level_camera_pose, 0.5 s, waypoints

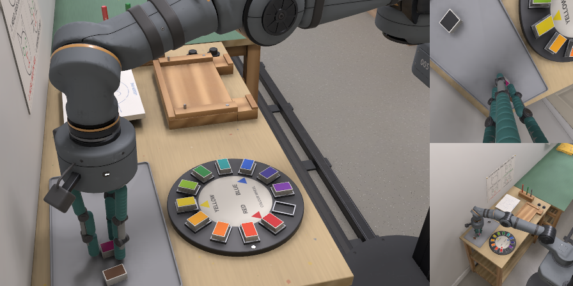R -159 556 511, -4 100 -2, 92 4 38, 30. Camera 1321, 0 59 81, 100 0 0
R460639378496600498592504538030

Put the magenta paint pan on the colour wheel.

R460639378496600498592504538021
